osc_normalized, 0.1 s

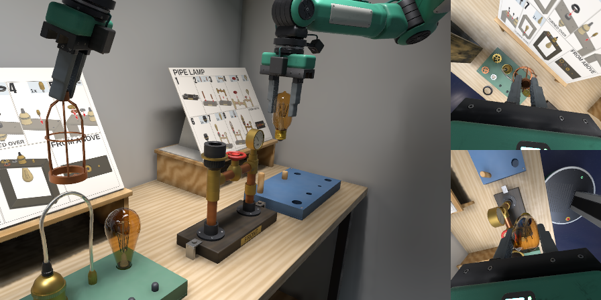R 412 -43 311, 1 1 -100, -96 -28 -1, 44. L 407 407 359, 20 28 -94, 82 -58 0, 17. Base. Camera -176 481 427, 81 -52 -27, -53 -85 5

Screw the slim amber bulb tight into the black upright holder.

[0.008, 0.174, 0.056, -0.005, 0.001, 0.212, 0.27, 0.001, 0.002, -0.001, 0.000, 0.000, 0.000, 1.00, 0.000, 0.000, 0.000]
